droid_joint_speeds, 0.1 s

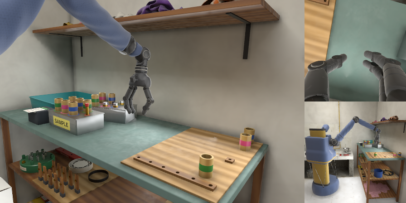R joints -14 144 -53 80 -30 70 61, 391 -971 131, -10 14 -99, 85 53 -1, 47, tips 0 -36 177, 15 34 178, -15 34 178. Torso joints 390. Base. Camera -522 -526 372, 85 -49 -19, -50 -87 2

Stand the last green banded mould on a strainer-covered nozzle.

[0.27, 0.07, -0.46, 0.25, 0.31, -0.11, -0.18, 0.69, 0.000, 0.000, 0.000, 0.000, 0.000, 0.000, 0.000, 0.000, 0.000, -0.006, 0.000, 0.000, 0.00]
